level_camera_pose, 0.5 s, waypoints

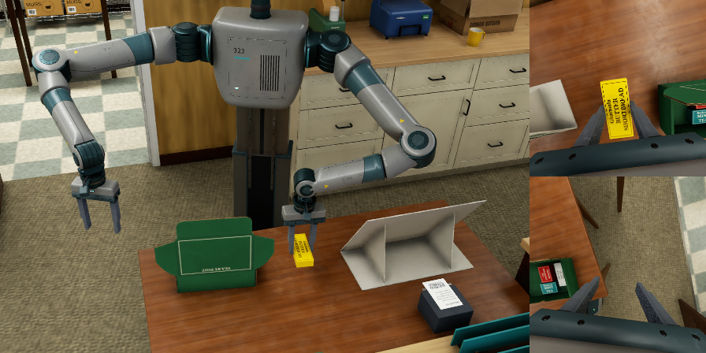R -473 1102 1287, 0 100 0, -99 0 17, 84. L 142 1206 1315, 0 100 -1, -99 0 -16, 53. Base. Camera 1339, 1 58 82, 100 -2 0
R382775572500600500401500517084 L536801579500600499401500484053 B500500500

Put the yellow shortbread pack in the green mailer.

R382776572 L506804594501600500401501488044
